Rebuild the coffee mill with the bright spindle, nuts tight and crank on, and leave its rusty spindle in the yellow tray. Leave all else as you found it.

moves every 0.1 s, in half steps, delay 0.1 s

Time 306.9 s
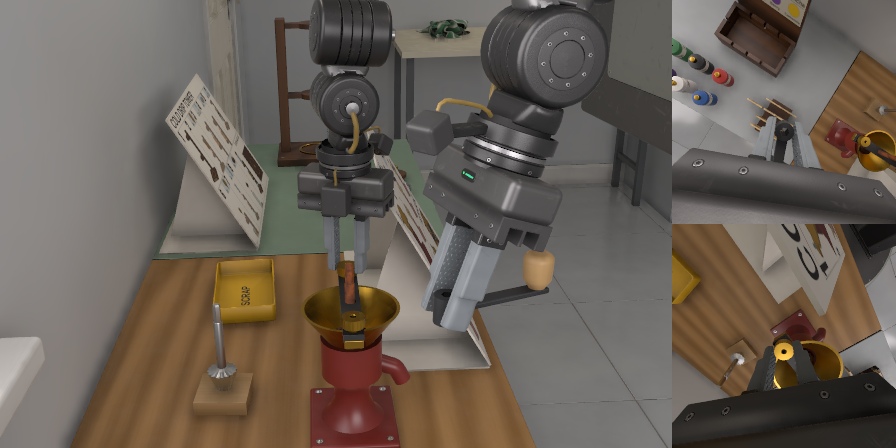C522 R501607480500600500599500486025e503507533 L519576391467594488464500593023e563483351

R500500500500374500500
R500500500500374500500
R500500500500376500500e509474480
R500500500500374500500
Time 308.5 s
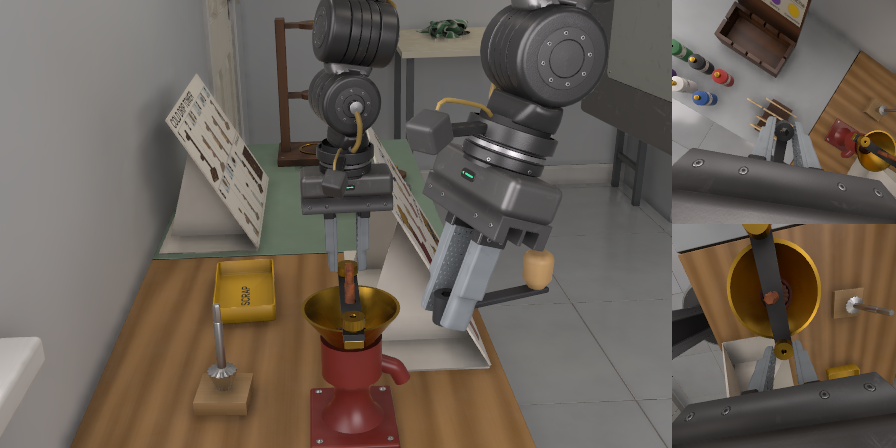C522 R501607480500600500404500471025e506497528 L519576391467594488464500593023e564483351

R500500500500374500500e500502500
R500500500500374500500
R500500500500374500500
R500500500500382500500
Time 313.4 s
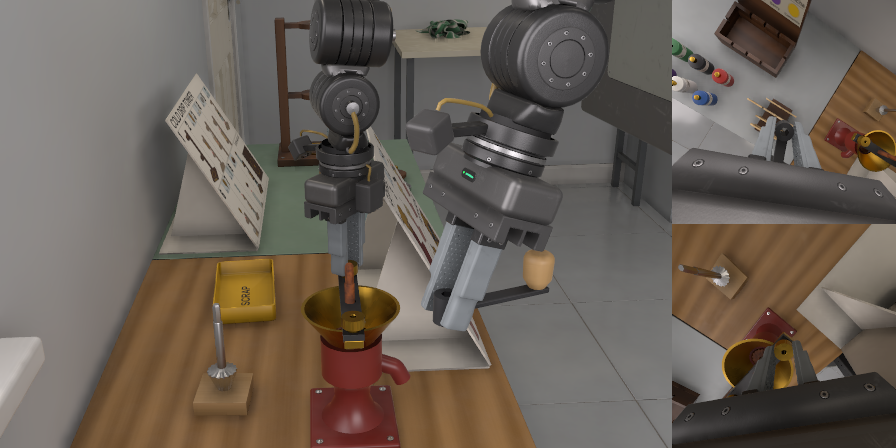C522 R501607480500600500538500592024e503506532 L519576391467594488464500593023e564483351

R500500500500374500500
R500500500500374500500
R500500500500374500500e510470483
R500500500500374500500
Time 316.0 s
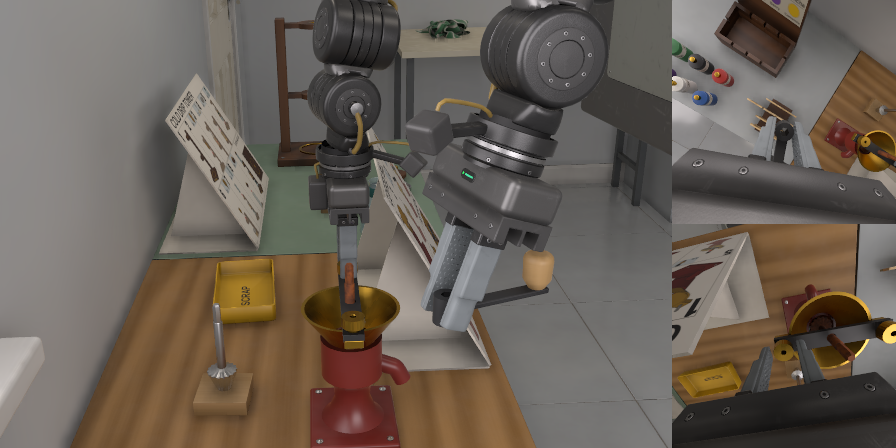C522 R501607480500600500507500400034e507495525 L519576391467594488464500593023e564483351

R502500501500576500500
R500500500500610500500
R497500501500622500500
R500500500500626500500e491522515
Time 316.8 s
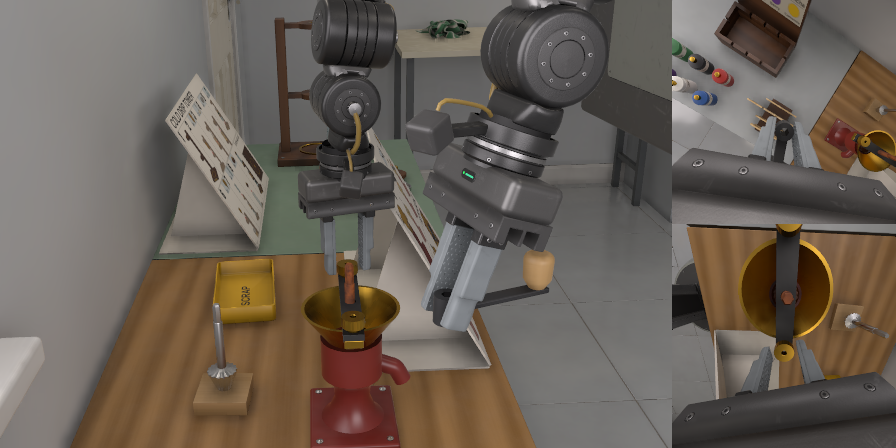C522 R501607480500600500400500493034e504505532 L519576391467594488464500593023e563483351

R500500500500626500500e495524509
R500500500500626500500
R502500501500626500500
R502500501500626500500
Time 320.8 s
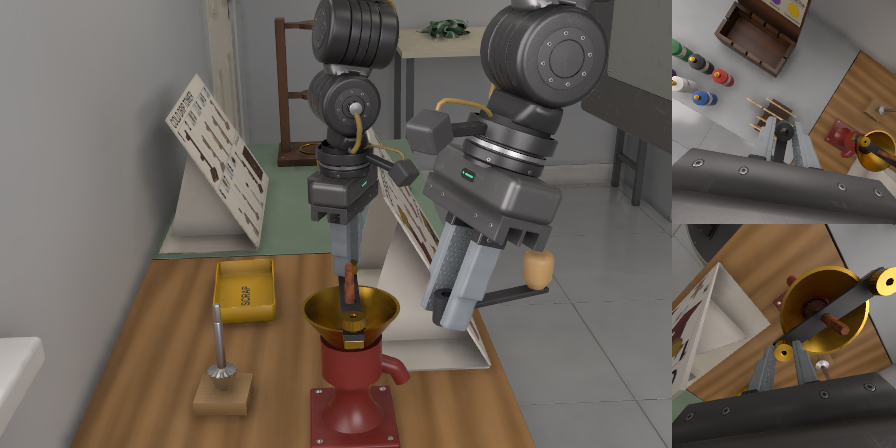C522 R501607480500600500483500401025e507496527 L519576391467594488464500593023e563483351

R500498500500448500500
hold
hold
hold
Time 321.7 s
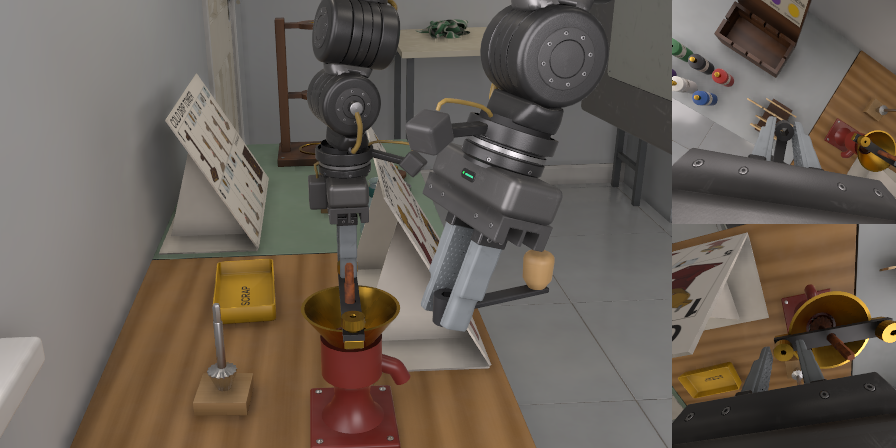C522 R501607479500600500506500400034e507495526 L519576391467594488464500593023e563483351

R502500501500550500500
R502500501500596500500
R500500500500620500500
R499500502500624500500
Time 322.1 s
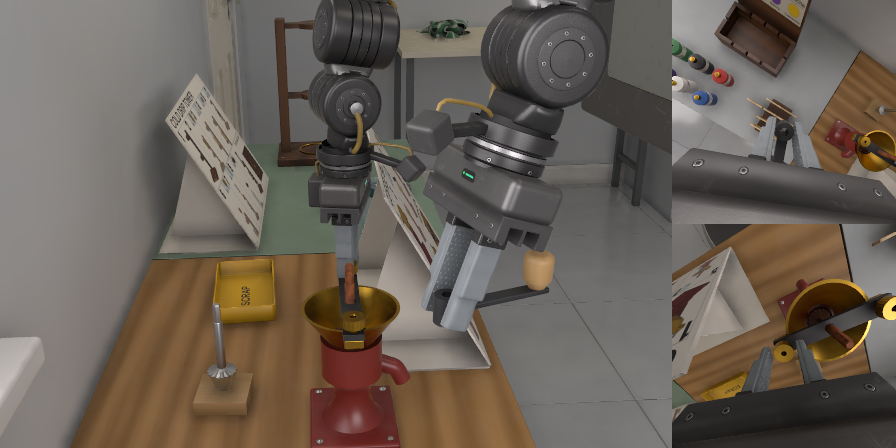C522 R501607480500600500462500407034e506499528 L519576391467594488464500593023e563483351

R499500502500626500500
R500500500500626500500
R500500500502626501500
R500500500500626500500e495522509
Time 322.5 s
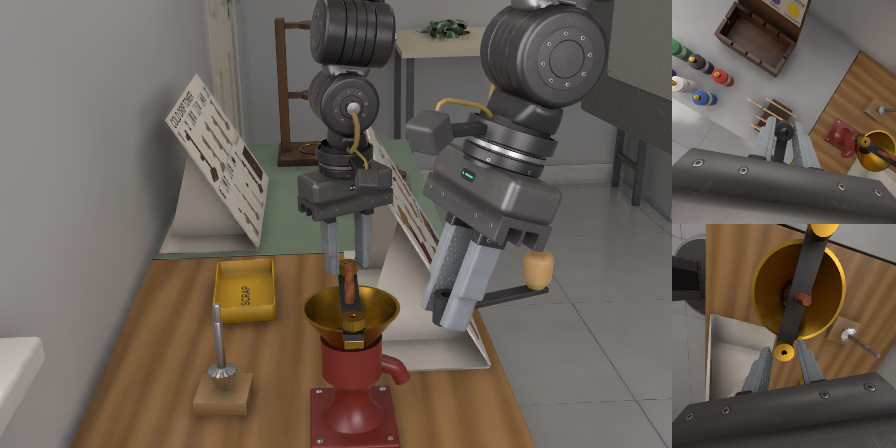C522 R501607480501600500404500472034e504505532 L519576391467594488464500593023e563483351

R501500498499624502500
R500500500499626502500
R502500501500626500500
R502500501500626500500
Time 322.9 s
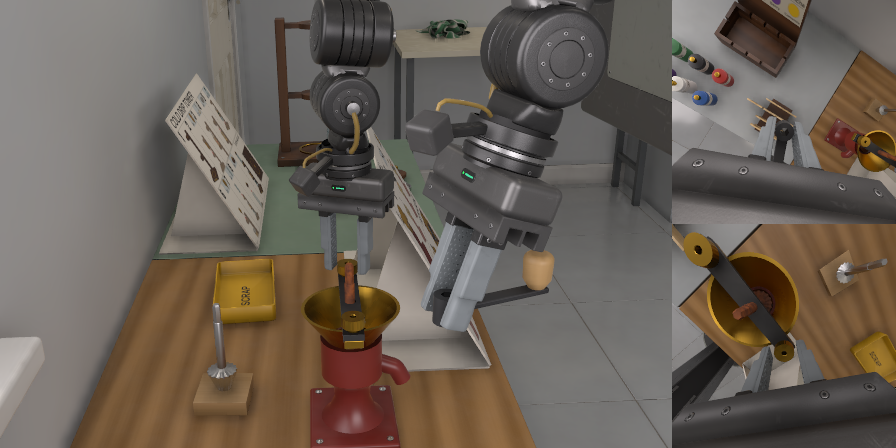C522 R501607480500600500417500557034e503510534 L519576391467594488464500593023e564483351

R500500500500626500500e497522505
R500500500500628500500e499506502
R500500500500628500500e500498500
R500500500500626500500
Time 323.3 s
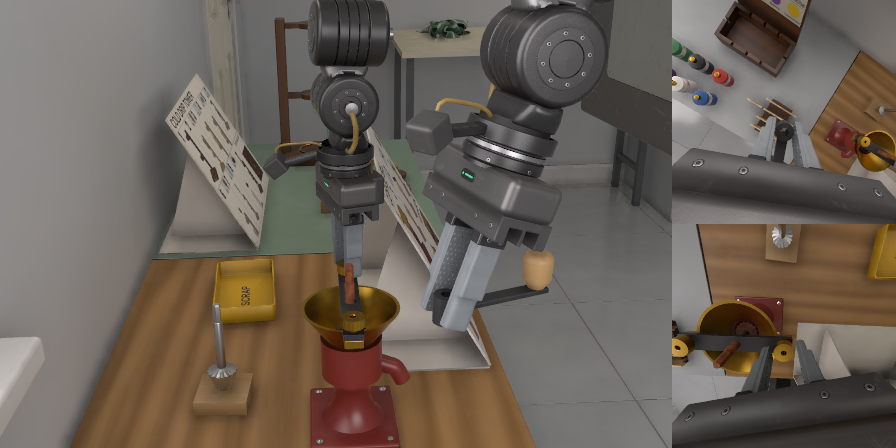C522 R501607480500600500493500600034e502512535 L518576391467594488464500593023e564483351

R500500500500624500500e500498500
R500500500500626500500
R502498501500626500500e501494498
R502500501500628500500e500498500
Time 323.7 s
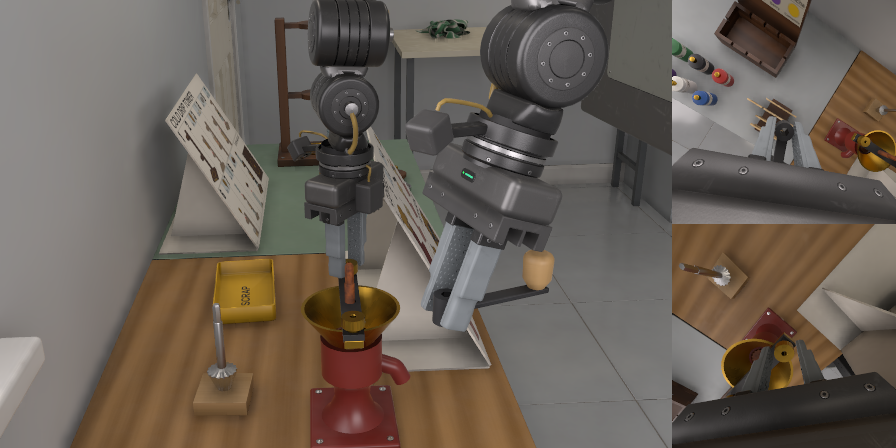C522 R501607480500600500573500568034e502513535 L519576391467594488464500593023e564483351

R500500500500626500500e500496500
R500500500500618500466e500496500
R500500500500576500500
R500500500500532500500
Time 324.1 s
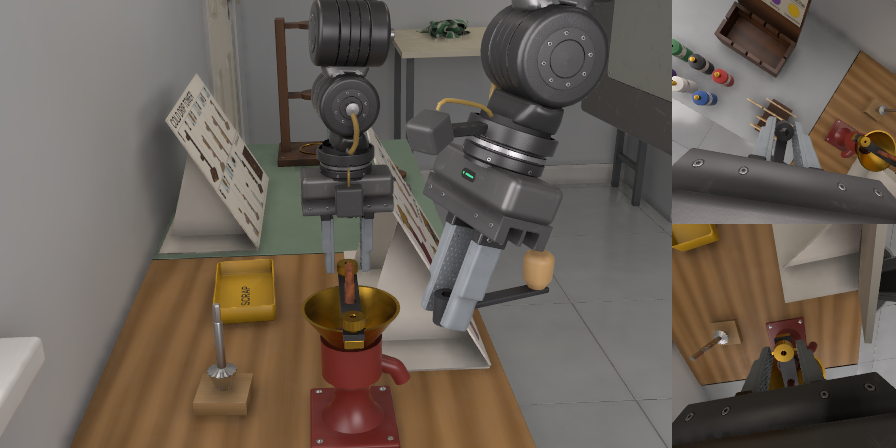C522 R501607480500600500600500491031e502512535 L519576391467594488464500593023e564483351

hold
R500500500500492500500
R500500500500448500500
R500500500500404500500e503478495
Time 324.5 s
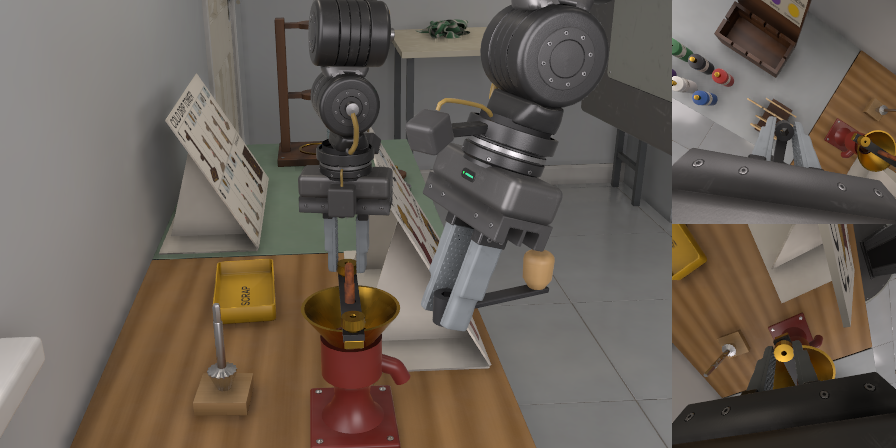C522 R501607480500600500599500490025e502512535 L519576391467594488464500593023e564483351

R500500500500380500500
R500500500500374500500
R500500500500372500500e507468488
R500500500500374500500
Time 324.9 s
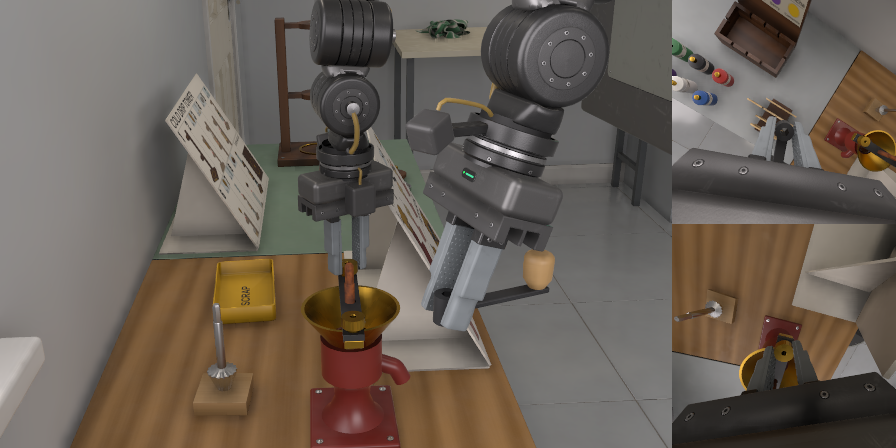C522 R501607480500600500574500567025e503506533 L519576391467594488464500593023e563483351

R500500500502374501500
R500500500502374501500
R502500501500374500500
R502500501500374500500e511470481
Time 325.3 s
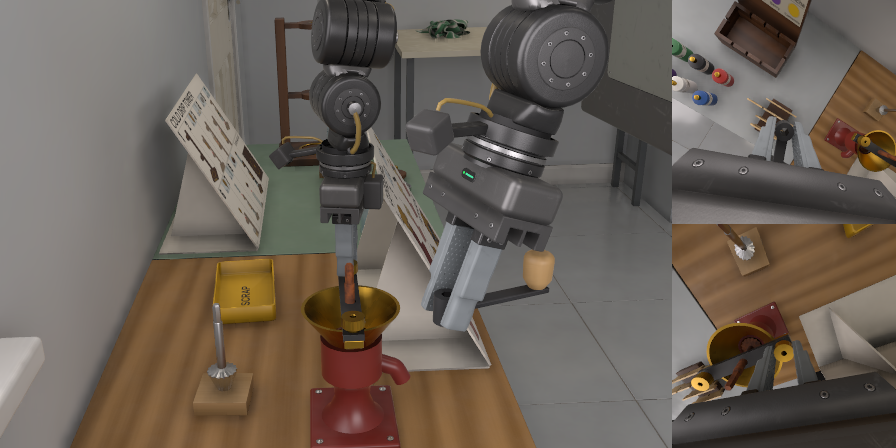C522 R501607480500600500494500600025e505501530 L519576391467594488464500593023e564483351

R502500501502372501500
R502500501502376501500e504488493
R502500501502374501500
R502500501501374498500e499504497
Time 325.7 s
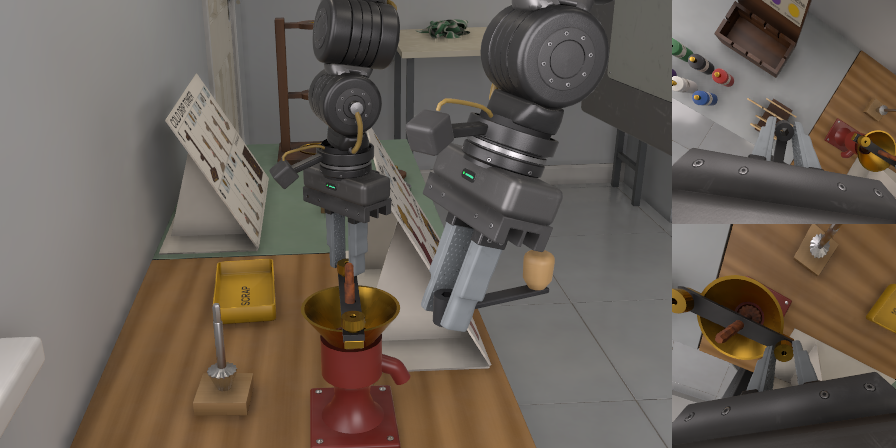C522 R501607480500600500418500558025e506497528 L519576391467594488464500593023e564483351

R500500500502374501500
R500500500500376500500e498506503
R500500500500374500500
R500500500500374500500e498504503
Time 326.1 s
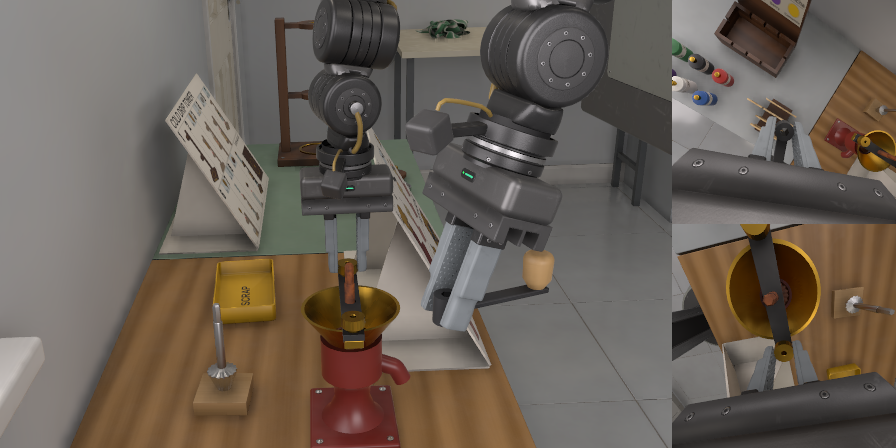C522 R501607480500600500404500472025e506497528 L519576391467594488464500593023e564483351

R500500500500374500500
R500500500500376500500e498504503
R500500500502372501500
R500498500500380500500
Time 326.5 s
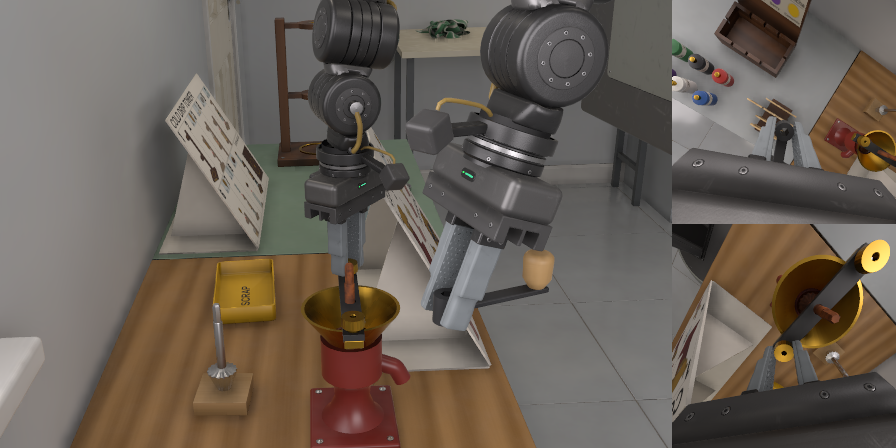C522 R501607480500600500462500408025e506497527 L519576391467594488464500593023e564483351

R500500500500424500500
hold
hold
hold
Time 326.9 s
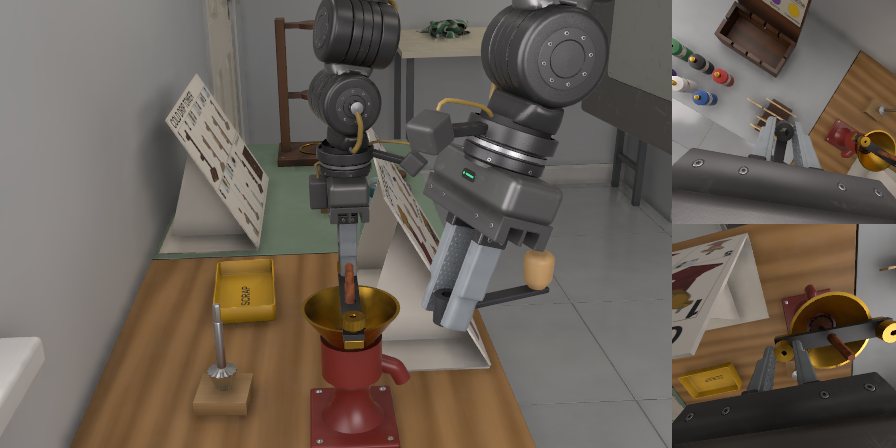C522 R501607480500600500506500400025e507495526 L519576391467594488464500593023e564483351

R500500500500500500510
R500500500500500500509
hold
hold
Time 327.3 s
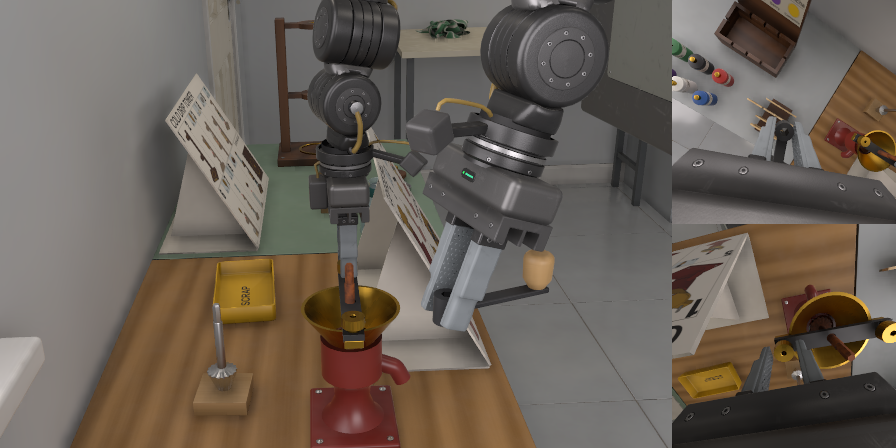C522 R501607480500600500506500400034e507495526 L519576391467594488464500593023e564483351

R500500500500526500500
R500500500500574500500
R499500502500610500500
R501500503500622500500
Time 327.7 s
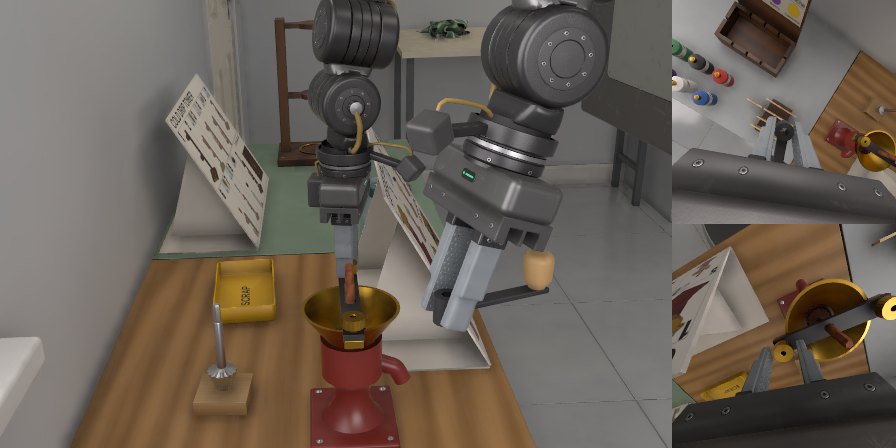C522 R501607480500600500463500407034e506498528 L519576391467594488464500593023e564483351

R502500501500626500500
R500500500500626500500
R500500500502624501500
R500502500500624500500e494522510
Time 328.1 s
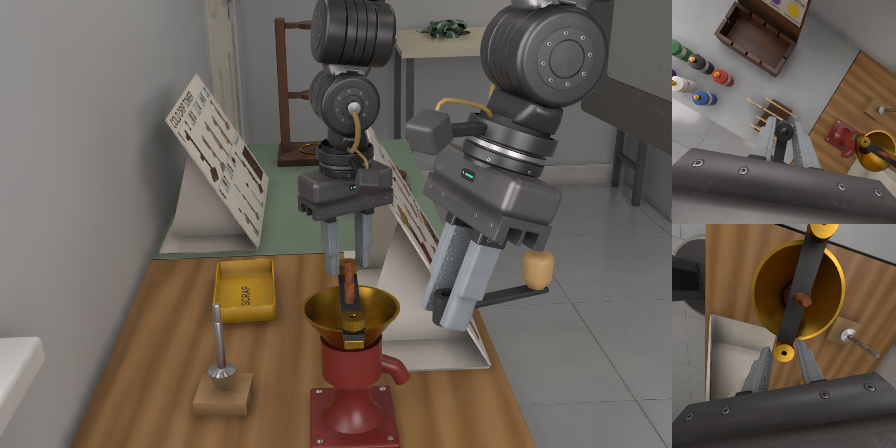C522 R501607480500600500404500470034e504504532 L519576391467594488464500593023e564483351

R500500500500626500500
R502500501500626500500
R502500501500624500500
R500500500500624500500
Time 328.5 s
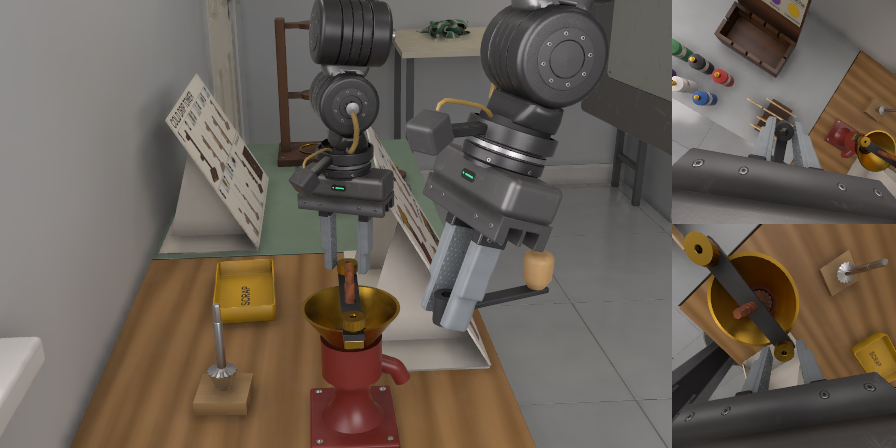C522 R501607480500600500417500556034e503509534 L519576391467594488464500593023e564483351

R500500500500626500500
R500500500500624500500e499512502
R500500500500626500500e501494498
R500500500502626501500
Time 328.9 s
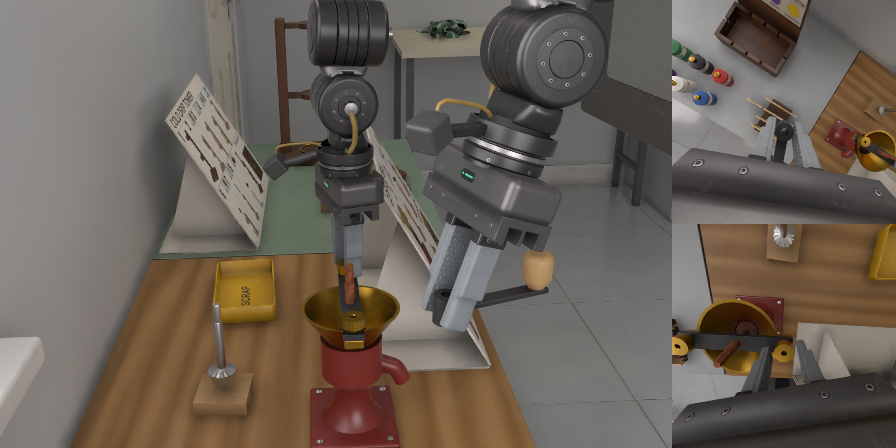C522 R501607480500600500491500600034e502512535 L518576391467594488464500593023e564483351

R503500499500626500500e500500500
R502500501500626500500e500502500
R499500502500626500500e500498500
R500500500500626500500e500496500
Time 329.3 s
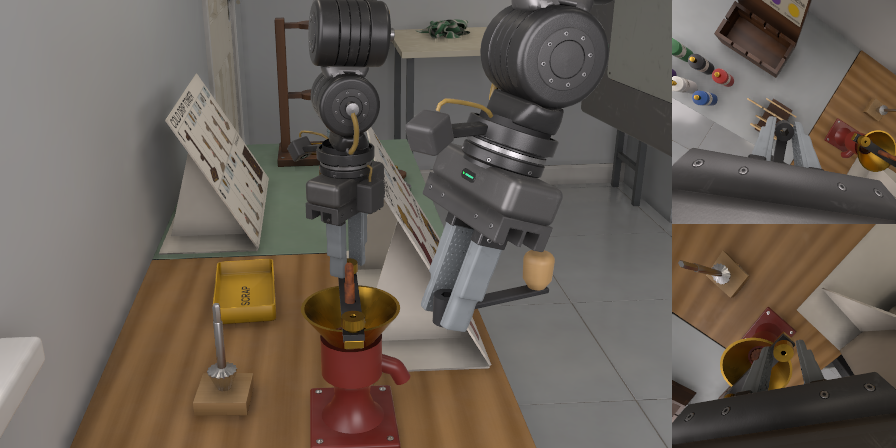C522 R501607480500600500572500569034e502513535 L518576391467594488464500593023e564483351

R500500500500626500500e500498500
R500498500500624500500e500498500
R500498500500624500500
R500500500500626500500e500498500
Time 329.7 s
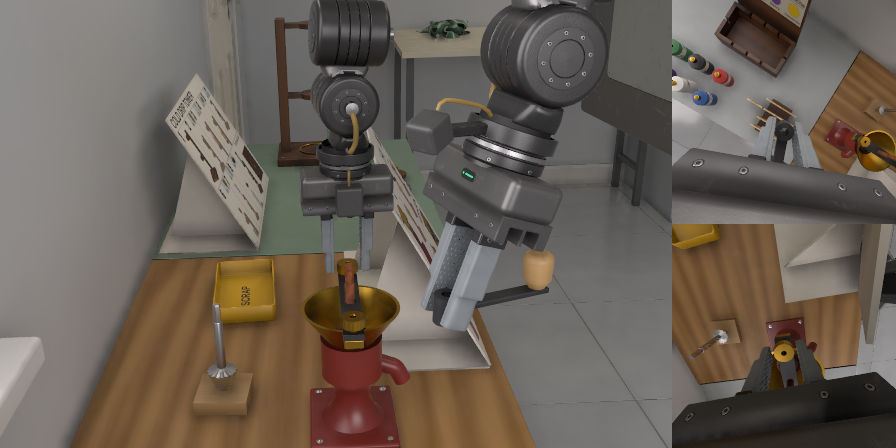C522 R501607480500600500599500487034e502513535 L519576391467594488464500593023e564483351

R502502501500624500500e500496500
R500500500500624500500
R502500501500598500466
R500500500500552500500
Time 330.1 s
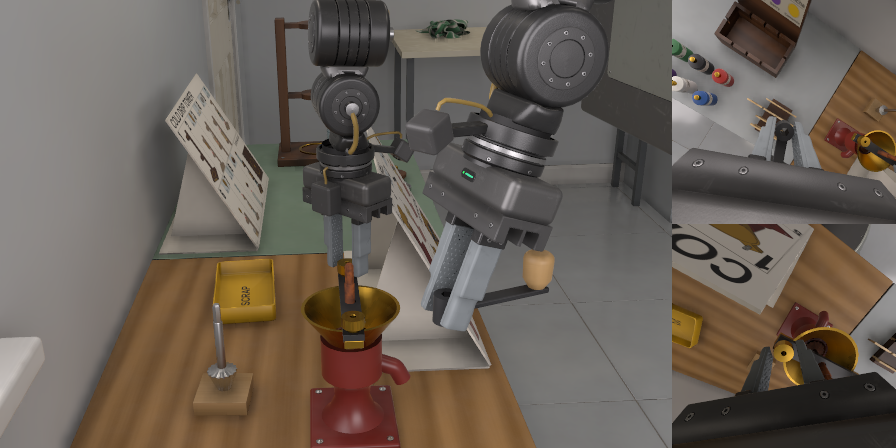C522 R501607480500600500557500418030e502515535 L519576391467594488464500593023e564483351

hold
hold
hold
hold
R500500500500450500500e501486498
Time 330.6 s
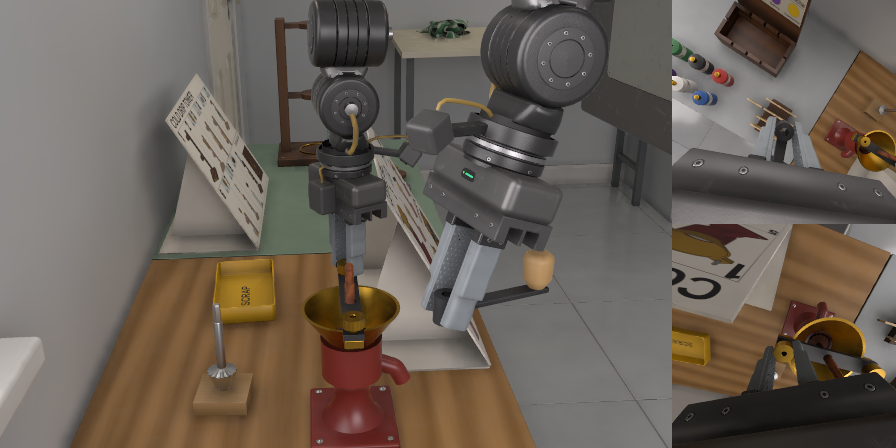C522 R501607480500600500552500414025e502515535 L519576391467594488464500593023e564483351

R500500500500400500500
R500498500500376500500e504470493
R500498500500374500500
R500500500500376500500
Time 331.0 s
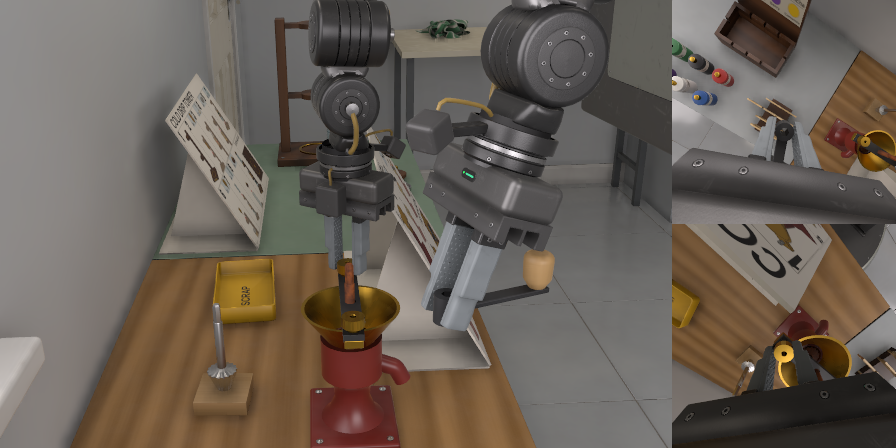C522 R501607480500600500594500465025e503510534 L519576391467594488464500593023e564483351

R500500500500376500500e506472485
R500500500500374500500
R500500500500374500500
R500500500500374500500
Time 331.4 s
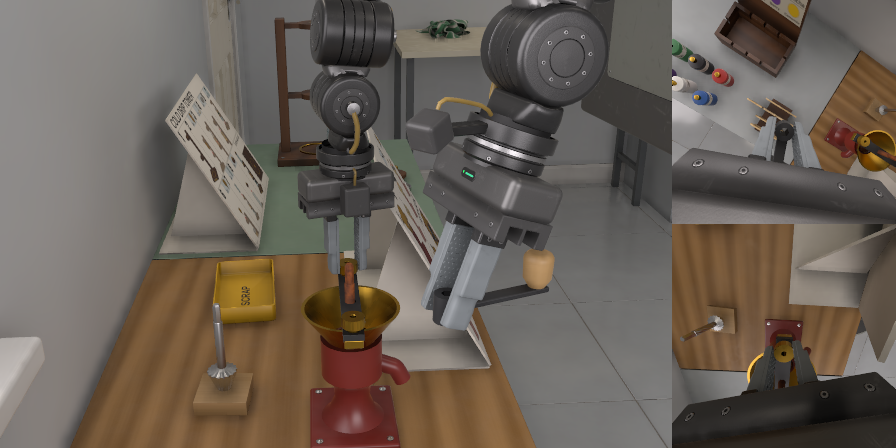C522 R501607480500600500586500551025e504505532 L519576391467594488464500593023e563483351

R500500500500374500500e509470485
R500500500502374501500
R502500501502376501500
R502498501500374500500
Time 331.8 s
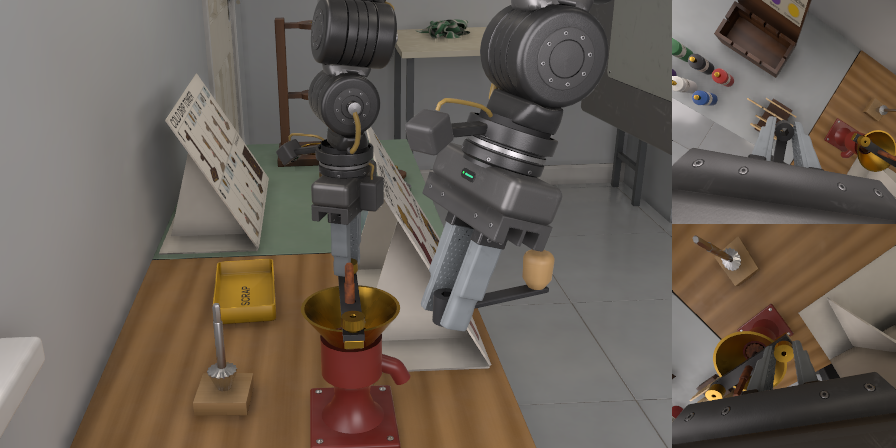C522 R501607480500600500515500599025e505499529 L519576391467594488464500593023e564483351

R502498501500374500500e504490493
R502500501502376501500
R502500501502374501500e500500500
R502500501502374501500
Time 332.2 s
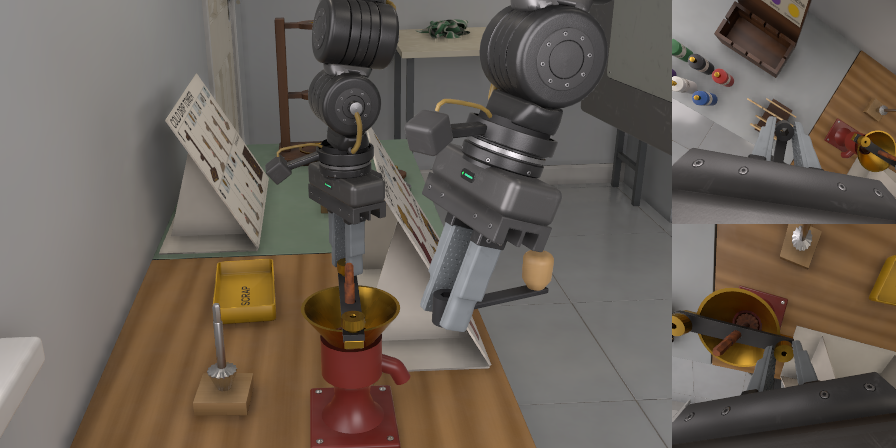C522 R501607480500600500432500573025e506497528 L518576391467594488464500593023e564483351

R502500501500376500500e499504502
R502500501500376500500
R502500501502374501500e498506499
R500500500502374501500
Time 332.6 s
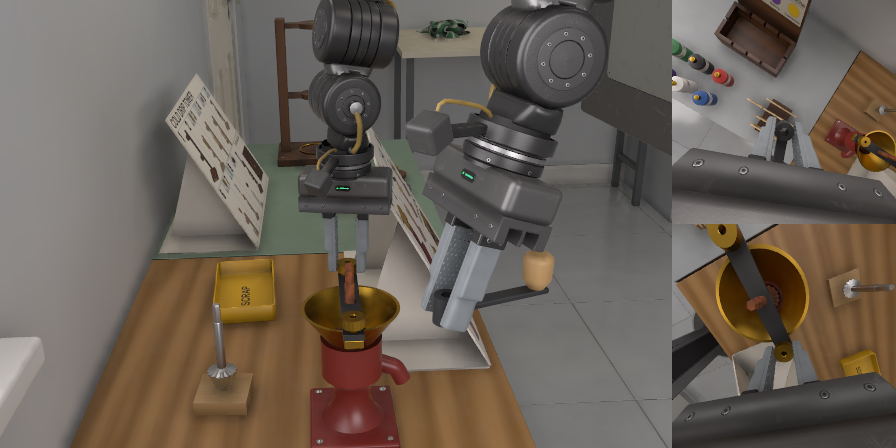C522 R501607480500600500400500494025e506497527 L518576391467594488464500593023e564483351

R500498500500374500500e499504502
R500498500500374500500e498504503
R499496502500376500500e499502502
R499494502500374500500
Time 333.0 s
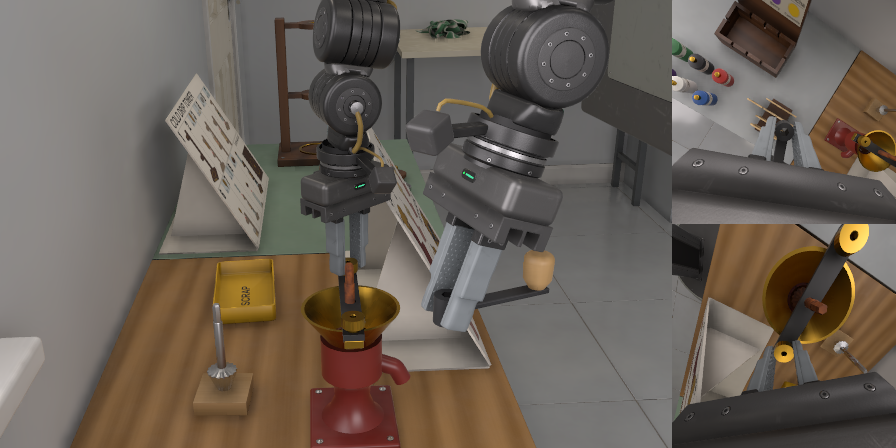C522 R501607480500600500443500418025e506498528 L519576391467594488464500593023e564483351

R500494500500384500500
R500496500502424501500
R502498501502470501500
hold
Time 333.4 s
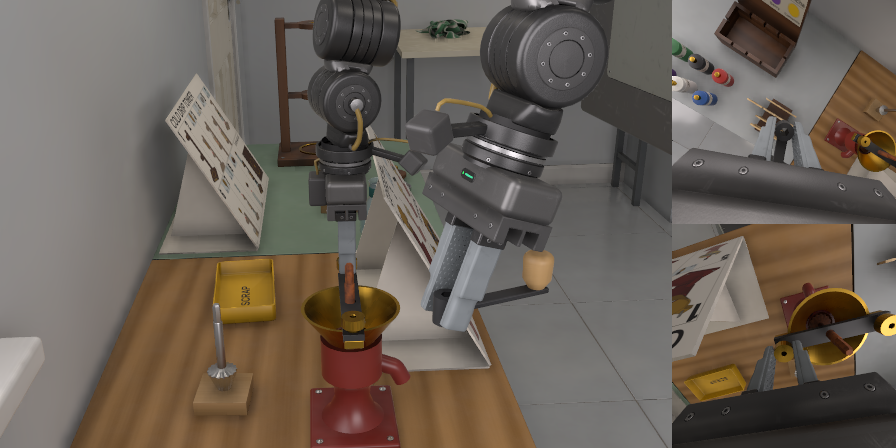C522 R501606480500600500505500400025e507495526 L519576391467594488464500593023e564483351

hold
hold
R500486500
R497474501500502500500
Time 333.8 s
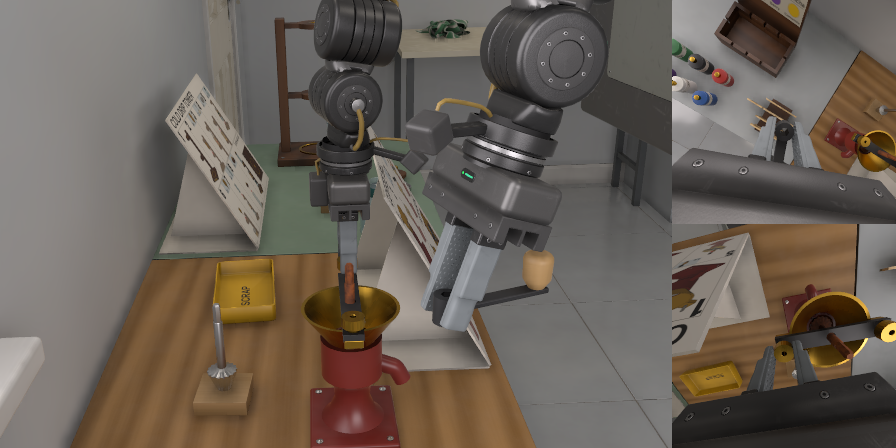C522 R501606480500600500506500400025e508494526 L518576391467594488464500593023e564483351

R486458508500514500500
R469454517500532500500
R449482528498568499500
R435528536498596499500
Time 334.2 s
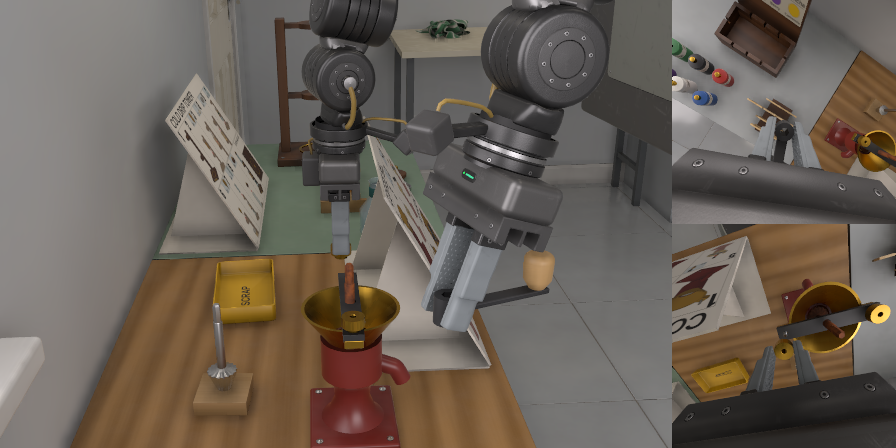C522 R497598482500600500490500401022e508491531 L519576391467594488464500593023e564483351

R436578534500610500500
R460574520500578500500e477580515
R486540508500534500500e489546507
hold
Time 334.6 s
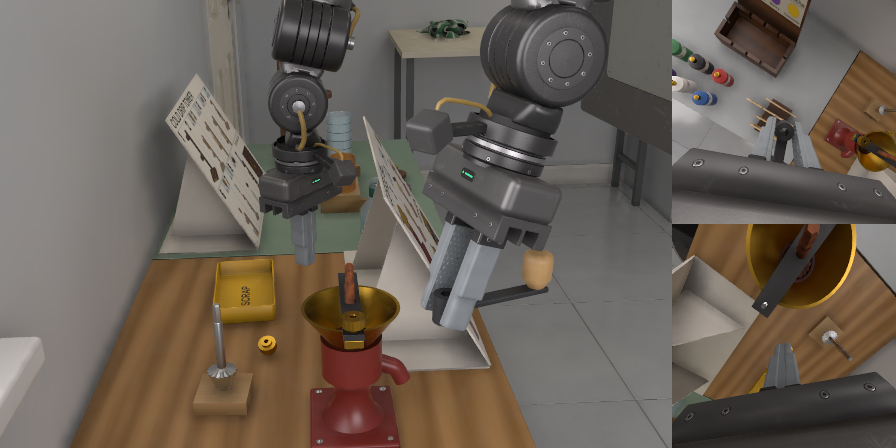C522 R486610487501600500434500425000e503504535 L518576391467594488464500593023e563483351

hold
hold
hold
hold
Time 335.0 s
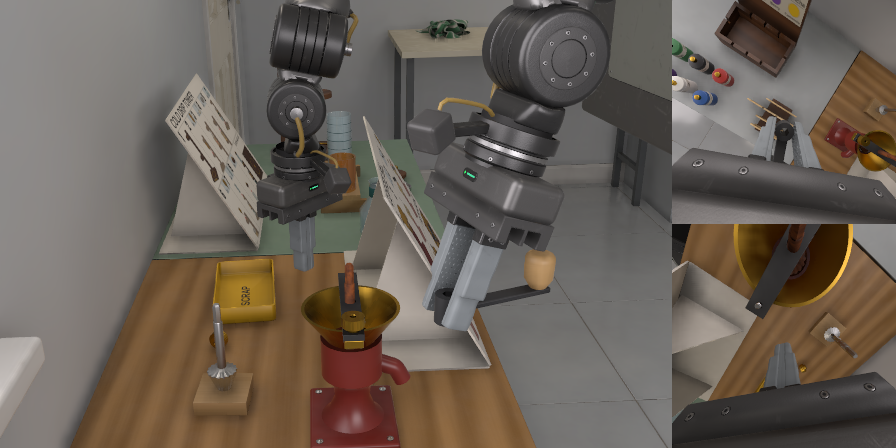C522 R487610487500600500434500425000e503504535 L519576391467594488464500593023e564483351

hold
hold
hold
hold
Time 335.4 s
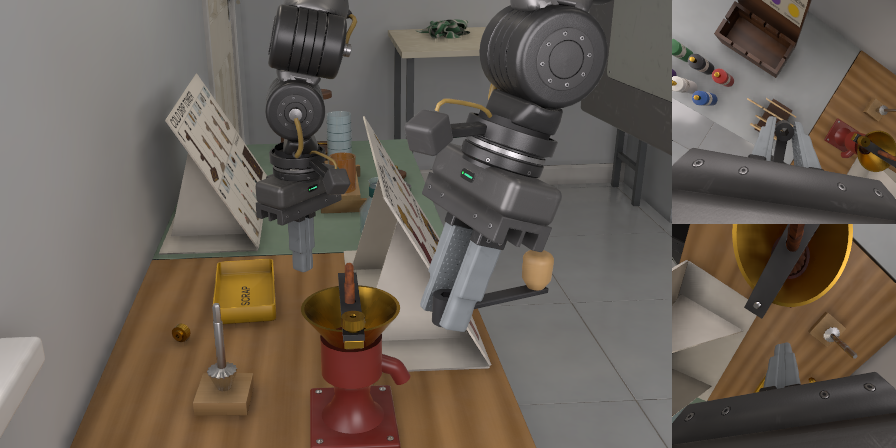C522 R487610487500600500434500425000e503504535 L519576391467594488464500593023e564483351

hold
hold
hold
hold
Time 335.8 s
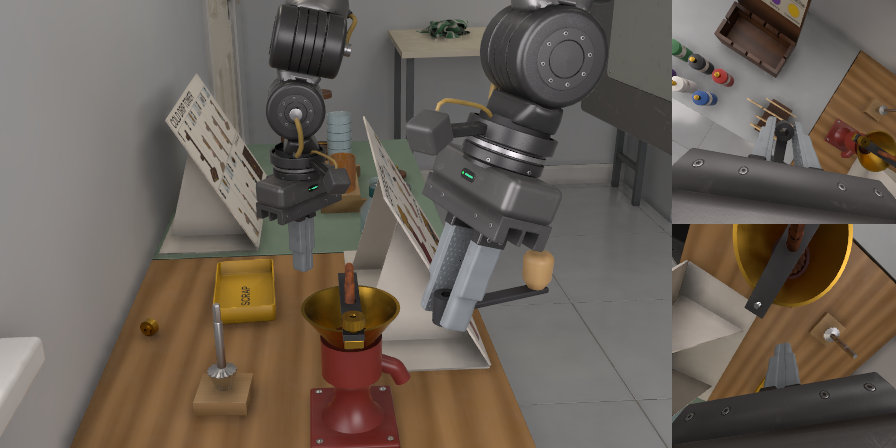C522 R486610487500600500434500425000e503504535 L518576391467594488464500593023e564483351

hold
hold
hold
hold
